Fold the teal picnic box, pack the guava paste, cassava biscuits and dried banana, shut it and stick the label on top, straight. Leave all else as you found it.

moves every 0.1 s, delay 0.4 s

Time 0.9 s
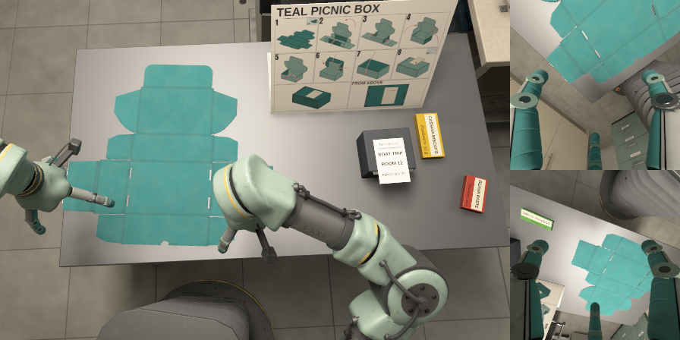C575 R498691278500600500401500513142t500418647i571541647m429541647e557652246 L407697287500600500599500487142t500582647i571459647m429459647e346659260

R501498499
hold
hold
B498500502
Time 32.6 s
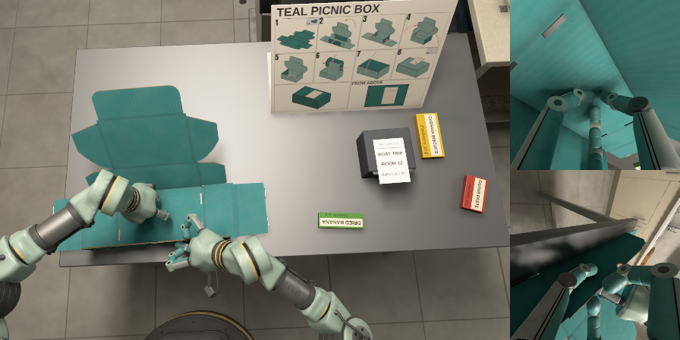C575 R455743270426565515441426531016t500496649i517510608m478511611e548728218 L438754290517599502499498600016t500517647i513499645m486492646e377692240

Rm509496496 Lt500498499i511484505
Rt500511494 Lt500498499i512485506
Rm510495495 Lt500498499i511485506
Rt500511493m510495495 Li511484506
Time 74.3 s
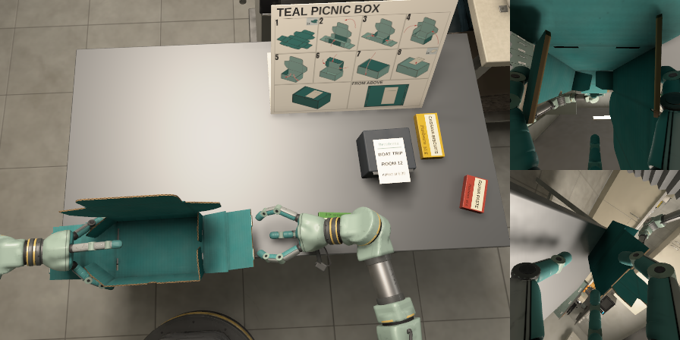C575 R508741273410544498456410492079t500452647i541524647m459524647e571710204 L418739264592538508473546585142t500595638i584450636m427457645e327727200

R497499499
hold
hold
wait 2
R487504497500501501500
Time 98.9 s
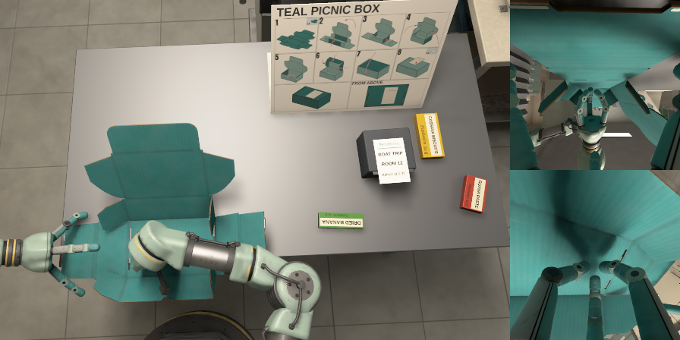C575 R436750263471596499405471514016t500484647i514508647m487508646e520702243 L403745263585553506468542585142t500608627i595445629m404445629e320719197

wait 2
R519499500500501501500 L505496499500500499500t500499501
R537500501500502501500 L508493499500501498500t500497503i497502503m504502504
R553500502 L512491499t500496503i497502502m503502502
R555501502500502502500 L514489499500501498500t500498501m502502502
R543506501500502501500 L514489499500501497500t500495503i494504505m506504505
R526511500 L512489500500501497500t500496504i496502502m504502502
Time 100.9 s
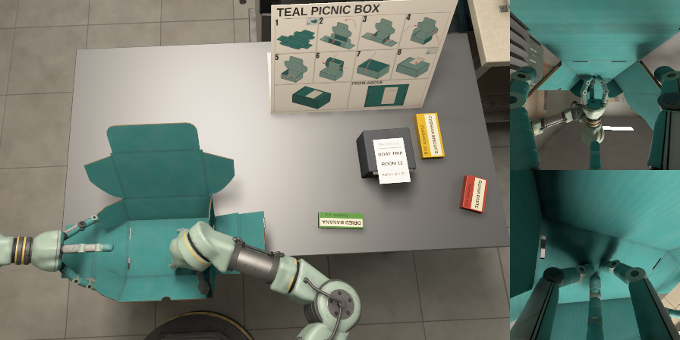C575 R457754264469595500406470517012t500490644i514508647m487508646e539705235 L413738263588548503473544585142t500593640i579455641m421454640e324720202

Rt500482507 L515498500t500489505i486508506m514508506
Rt500482507 L525500500500500499500t500491503i489507504m511506504
Rt500481507 L533501501t500485506i485509506m516509506
Rt500480507 L538502501t500492504i494503503m506504503
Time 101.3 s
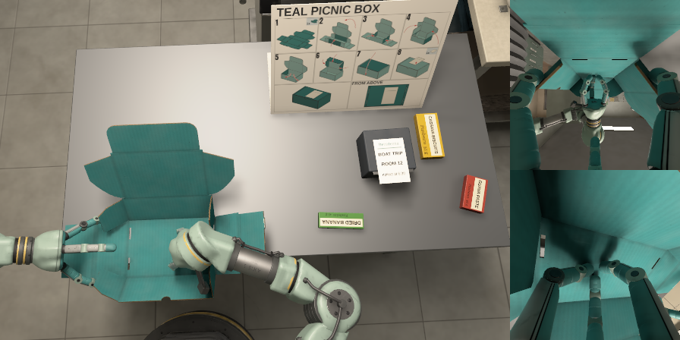C575 R457754264469595500406470517012t500489645i514508647m487508646e539705235 L414738263588548503473544585142t500586643i571459645m428459645e325720203

L539503502500500498500t500499502i500499501m498499501
Rt500479507 L540504502500500497500t500501500i501499500m495497500
L540505502501500496500t500502499i503498499m494497498
Rt500478507 L537505502501500496500t500505498i507496498m492495497
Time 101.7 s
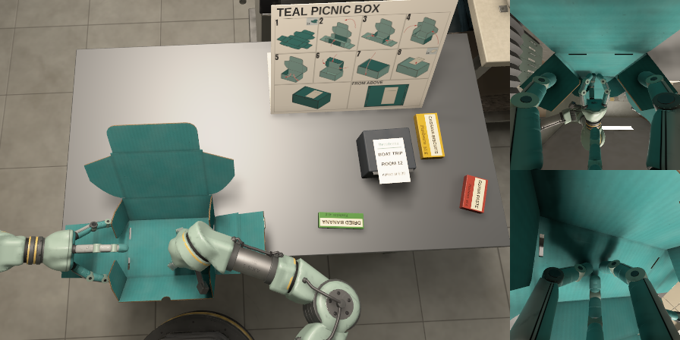C575 R456753264469595501406470517013t500487645i514508647m487508646e538705235 L422738263588547503473545585124t500574649i561465650m443467650e329722206

L527504501t500508497i510494496m490494496
L515502500500500498500t500508497i509494496
L506501500t500506498i507495497m495497498
L501500500t500503499i505497498m499499499
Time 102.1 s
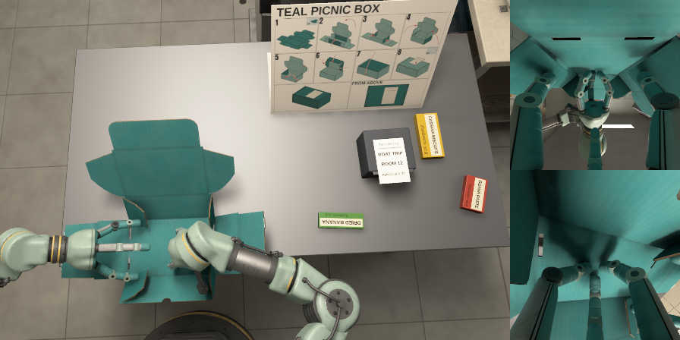C575 R456753264469595501406470517014t500487645i514508647m487508646e538705235 L434739264590544503475545586134t500577648i564463649m436463649e336726211

Rt500478507 L490498499
L478496498500500501500
L469495498t500500499
L465495498500500502500i502499498m499500499
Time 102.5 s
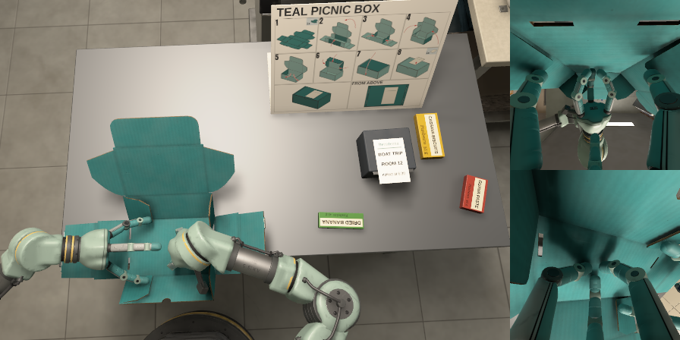C575 R456753264469595501406469517014t500486645i514508647m487508646e538705235 L438740264590543503476545586142t500585645i572458646m428458646e338727212

Rt500477507 L464497498500500502500
L466499498500500502500t500503498i504498497m497499498
L477501499500500502500t500512492i511494492m490494494
L490502500t500518487i515491488m483490488
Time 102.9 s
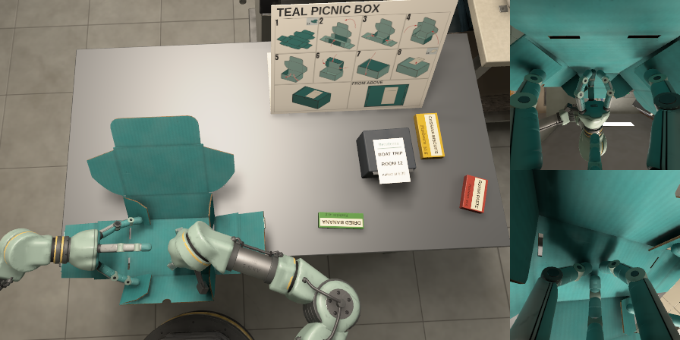C575 R456753264469595501406469517014t500486645i514508647m487508646e538705235 L428739263590544503475545586142t500584645i573457645m428458646e333725208

L500503500t500521485i518490486m480488485
L505504500500500501500m485491488
L506505500
L506504500500500501500
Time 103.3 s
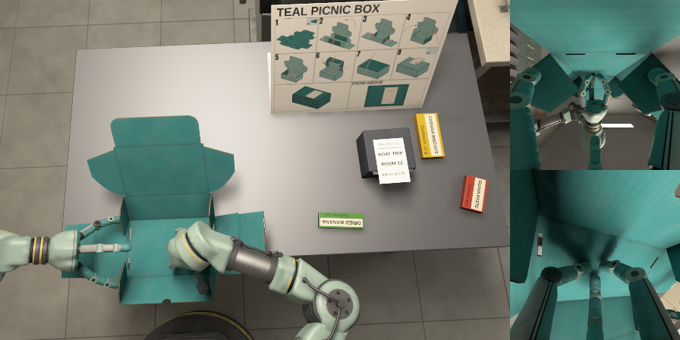C575 R456753264469595501406469517015t500486645i514508647m487508646e538705235 L421739263589545503474545586142t500595638i583452638m419454640e328723205

L506504500
L506504500
Rt500478507 L505504501500500501500
L505505501
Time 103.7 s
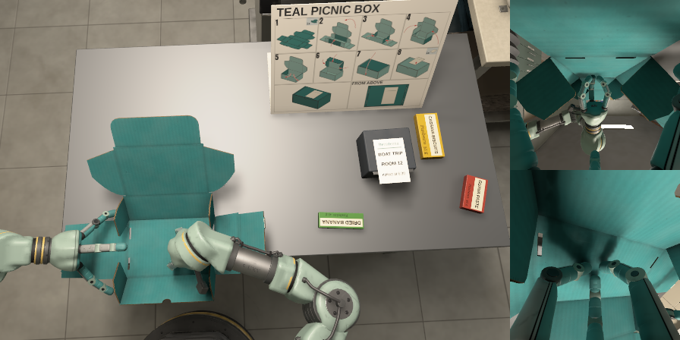C575 R456753264469595501406469517015t500486645i514508647m487508646e538705235 L422741263589546503474544586142t500609627i594446630m405445629e329724205

L505504501
L505504500500500501500
L504503500
hold
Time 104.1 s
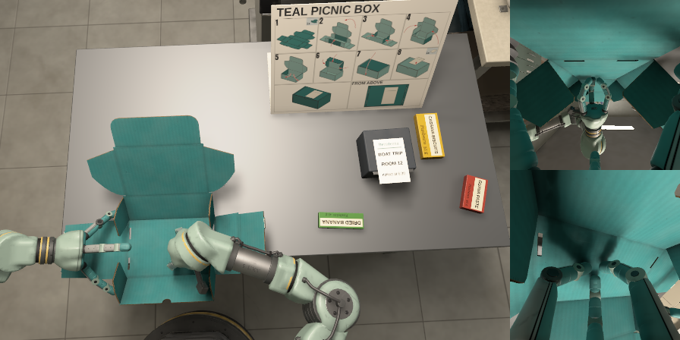C575 R456753264469595501406469517015t500486645i514508647m487508646e538705235 L424743263588547503473544586142t500609627i594446630m405445629e330724206

Rt500479507
hold
hold
hold
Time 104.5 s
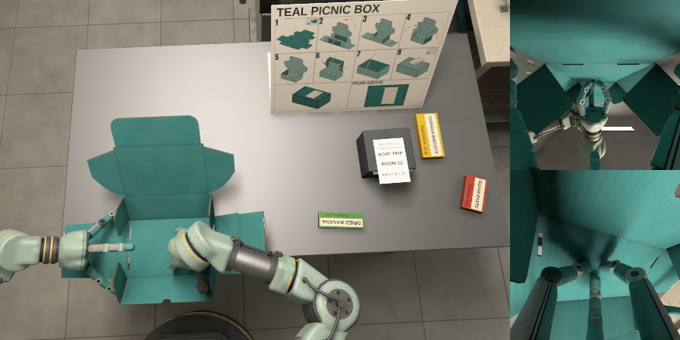C575 R456753264469595501406469517015t500486645i514508647m487508646e538705235 L425744264588547503473544586142t500609627i594446630m405445629e331725206

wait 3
L504502502501500502500
L507505504502499504500
L511507505503499504500
L513506505502499504500
L515504503
L515501502
L511497499499500499500
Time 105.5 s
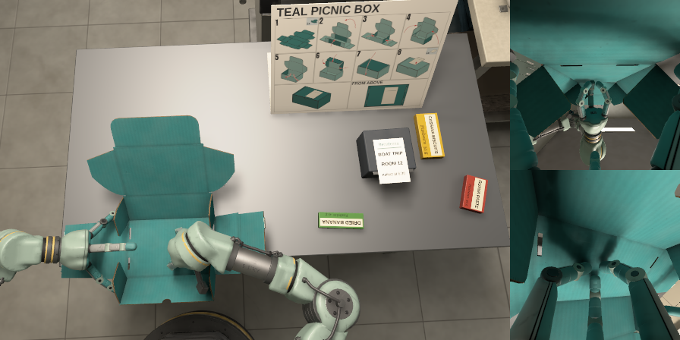C575 R456753264469595501406469517015t500486645i514508647m487508646e538705235 L426745264587549504472542586142t500609627i594446630m405445629e332725208

L505492498498500496500
L501489497497499493500i501498499
L500487498496499492500t500499500
L499487499494499492500i500497499
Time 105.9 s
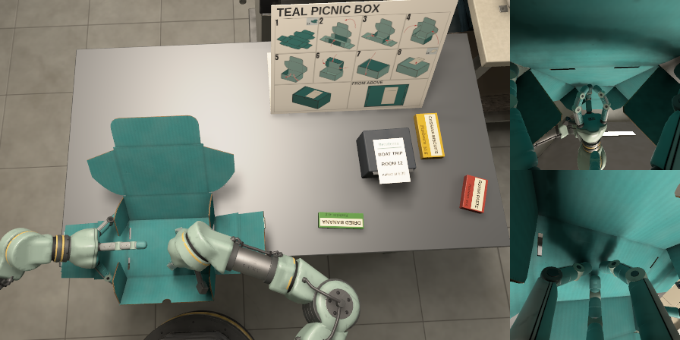C575 R456753264469595501406469517015t500486645i514508647m487508646e538705235 L430746265586551505470541586142t500609627i595446630m405445629e334725210

L499487501493500492500m504503503
L498489502493500493500t500497502i492502506m505503504
L498491503495499493500t500495504i489504509m507504506
L497493504496499494500i491503507m504502503
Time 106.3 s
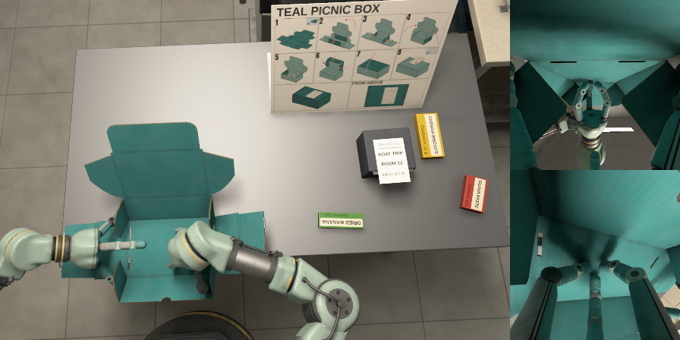C575 R456753264469595501406470517015t500486645i514508647m487508646e538705235 L430743265589545504473546585142t500609627i598445627m405445629e334726209

L497494503497499495500m503502503
L497494503497499495500
L497494504497499495500t500496503i493502505m502501502
L497495504496499495500t500496503m503501502
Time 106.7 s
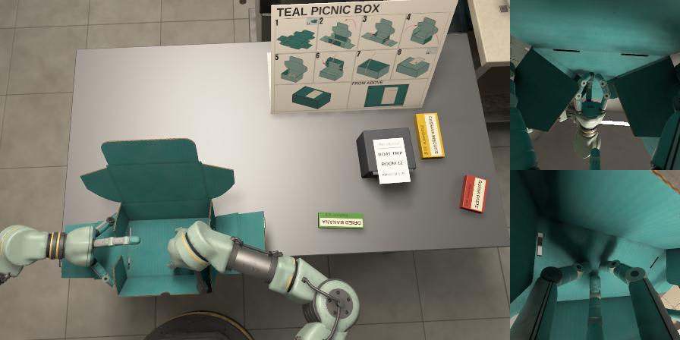C575 R456753264469595501406470517015t500486645i514508647m487508646e538705235 L429741265592539501476553582142t500607628i596447629m410448633e334727208

Rt500480507 L497495504496499495500
L498495503t500497502i493502505m502501501
Lt500494504i490504506m504503502
hold
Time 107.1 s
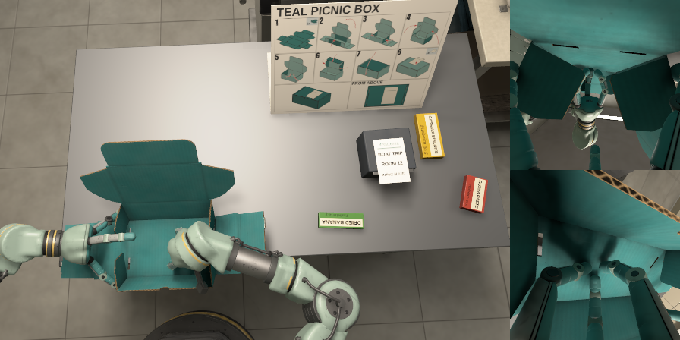C575 R456753264469595501406469517015t500486645i514508647m487508646e538705235 L428740266594534501479556580142t500605630i594448631m413450636e335729208

Li490503506m503502501
Lt500495503i491503505m503502501
Lt500494504i489503506m504502502
Lt500493505i489504507m505503503
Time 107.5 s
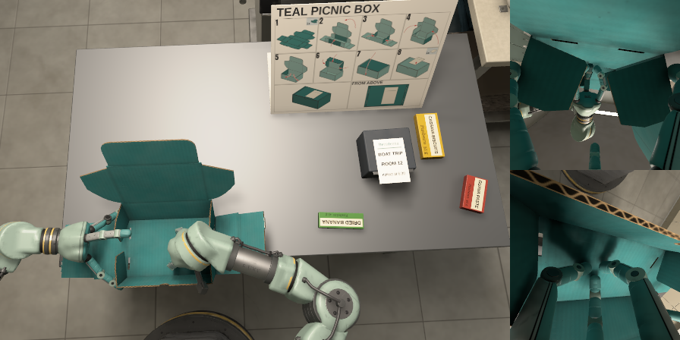C575 R456753264469595501406469517014t500486645i514508647m487508646e538705235 L426739267595531500481559578142t500602632i592449632m417452638e335729207

Lt500493505i488504507m505503503
Lt500492505i487505508m506504503
Lt500491505i485506508m507504503
Rt500480506 Lt500487508i481509511m510506505
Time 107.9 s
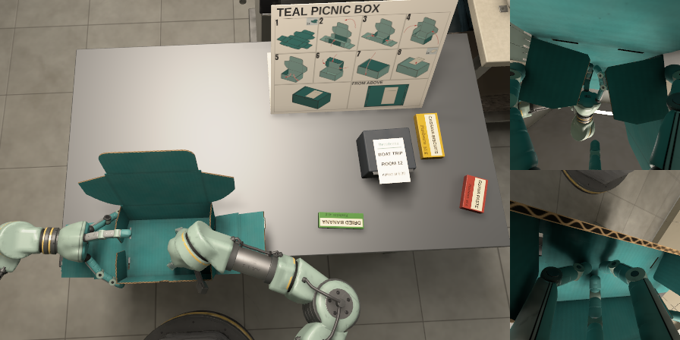C575 R456753264469595501406470517014t500486645i514508647m487508646e538705235 L426739267595531500481559578142t500599634i588451634m422455640e335729207

Lt500487508i481509511m509505505
Lt500491506i485506509m502501502
Lt500495502i491504505m496497499
Lt500498501i494503504m493496497
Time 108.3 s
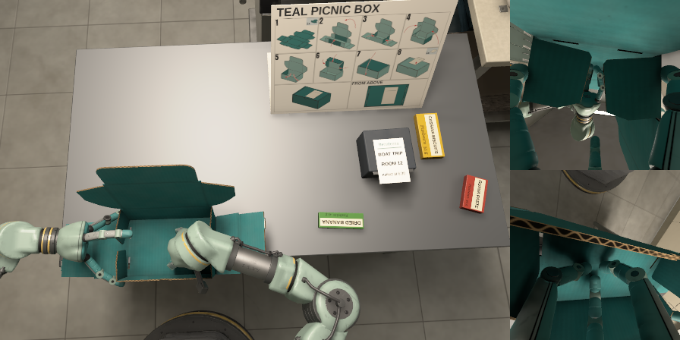C575 R456753264469595501406470517015t500486645i514508647m487508646e538705235 L426739268595531500481559578142t500596637i586453636m428459643e335729207

Rt500481507 L504500499t500499500i497502502m498499499
Lt500500501i500501500m504502501
Lt500501499i500500499m504502502
Lt500502499i501500499m501501502
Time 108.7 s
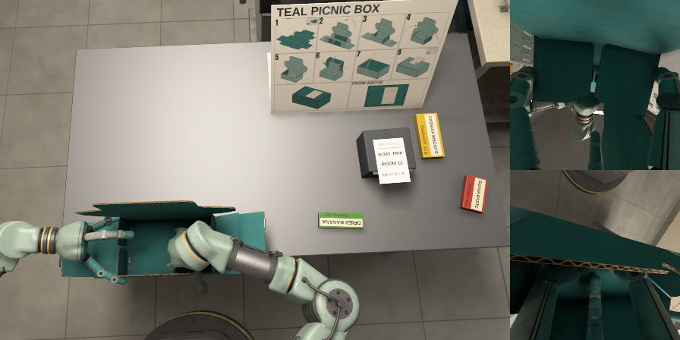C575 R456753264469595501406470517015t500485645i514508647m487508646e538705235 L426739268595531500481559578142t500591641i581454640m431460646e335729208

Lt500502498i501500499m497499501
Lt500507494i504497496m490494495
Lt500509492i506496495m483490488
Lt500509492i506496496
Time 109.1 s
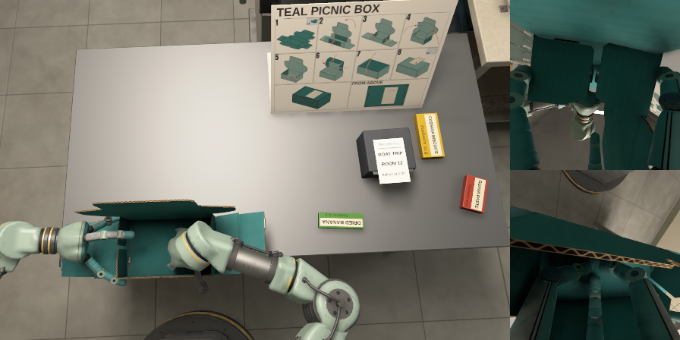C575 R456753264469595501406469517015t500486645i514508647m487508646e538705235 L426739267595531500481559578142t500594639i585452637m432461646e335729207

Rt500480508 Lt500506494i505497496
Lt500503498i503498498
Lt500499501i499501501m503501502
Lt500494504i494504505m508505505
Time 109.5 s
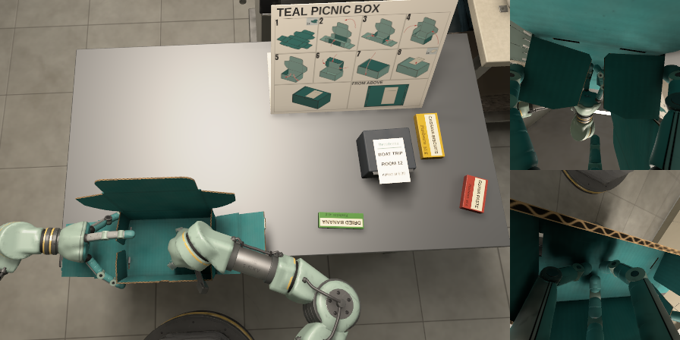C575 R456753264469595501406469517014t500486645i514508647m487508646e538705235 L427739267595531500481559578142t500603632i590448633m420454640e335729207

Lt500494504
hold
Lm503501502
hold
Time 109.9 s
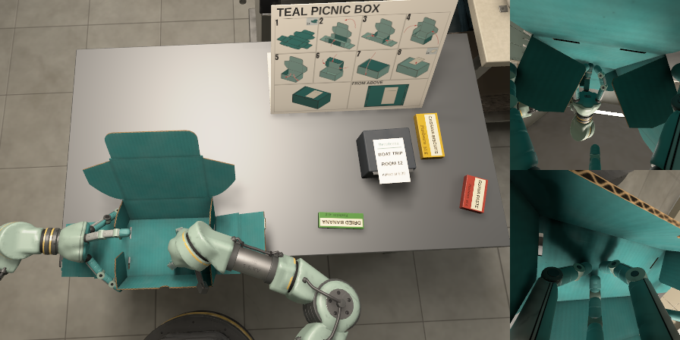C575 R456753264469595501406469517014t500486645i514508647m487508646e538705235 L427739267595531500481559578142t500607629i595445629m415451636e335729207

hold
Lt500496503i495503504m501501501
hold
hold
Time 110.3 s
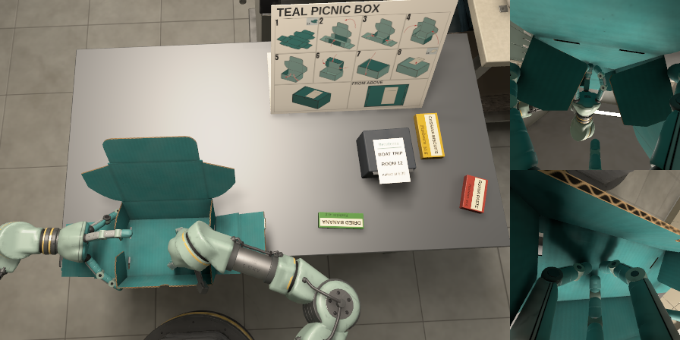C575 R456753264469595501406470517014t500486646i514508647m487508646e538705235 L426739267595531500481559578142t500604631i592447631m422455640e335729207

hold
Lt500496503i495504505m501501501
hold
Rt500480507
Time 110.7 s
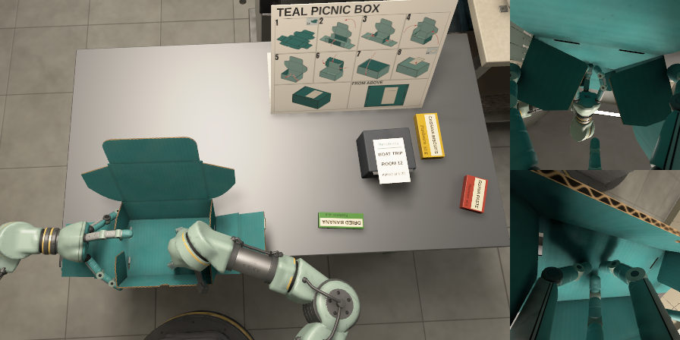C575 R456753264469595501406470517014t500486646i514508647m487508646e538705235 L426739267595531500480559578142t500603631i592447631m423456641e335729207

Rt500480506 Lt500496503i494504505
Lm501500500
hold
Lt500496503
Li494504504
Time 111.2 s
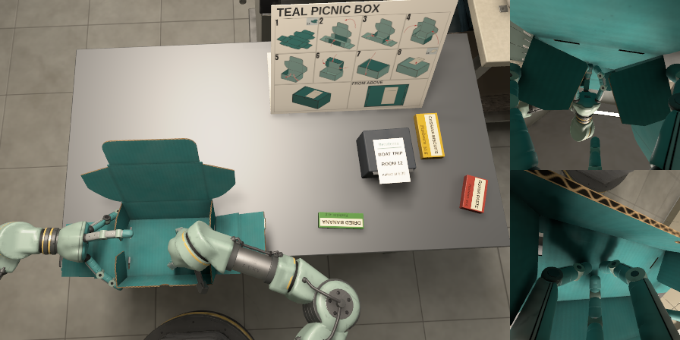C575 R456753264469595501406470517014t500486646i514508647m487508646e538705235 L426739267595531500480559578142t500603632i592447632m424456642e335729207

hold
Lt500495503i494504504m501500501
Lm501501501
hold
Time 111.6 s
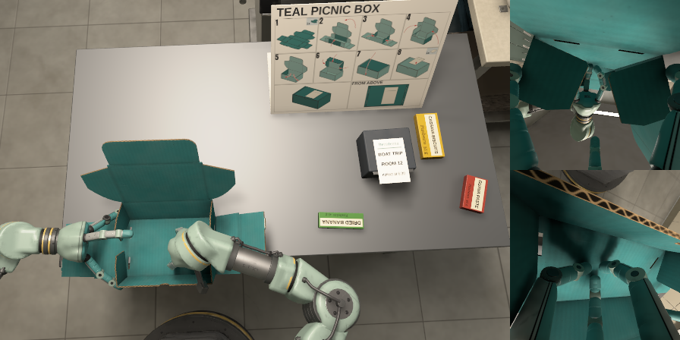C575 R456753264469595501406470517015t500486645i514508647m487508646e538705235 L426739267595531500480559578142t500603632i591447632m425457642e335729207

hold
Li496504504
Rt500481507
Lt500492505i492506506m503502502
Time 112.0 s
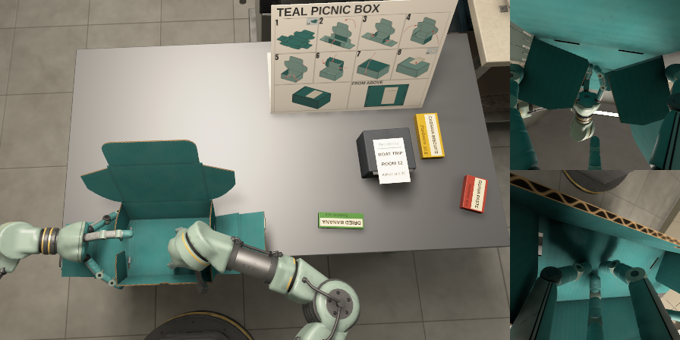C575 R456753264469595501406470517015t500486645i514508647m487508646e538705235 L426739267595531500480559578142t500602633i589448633m426457643e335729207

Lt500491506m504502502
Li491507506
Li491506506m503502502
Lt500491506i490507507m505503503
Lt500490506i489508508m506503503
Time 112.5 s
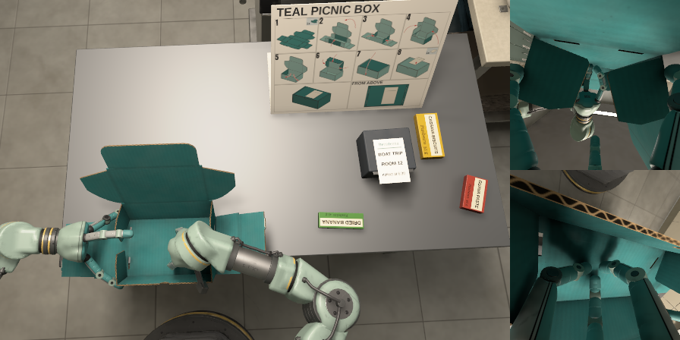C575 R456753264469595501406470517015t500486645i514508647m487508646e538705235 L426739267595531501480559578142t500601633i589448633m427458644e335729207

Li487509509m507504503
Li489508508m503502502
Lt500495504i492506506m498499500
Lt500497502i494504504m495497498
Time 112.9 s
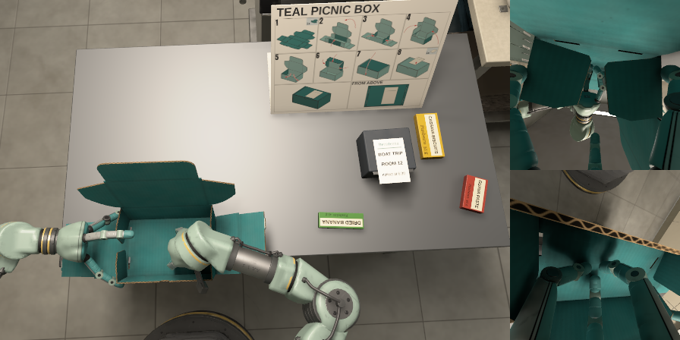C575 R456753264469595501406470517015t500486645i514508647m487508646e538705235 L426739267595531501480559578142t500598636i586450635m432461647e334729207

Li495504503m494497497
Lt500498501i496503503m494497497
L503499500i496502503m495497498
L502499500i496502503
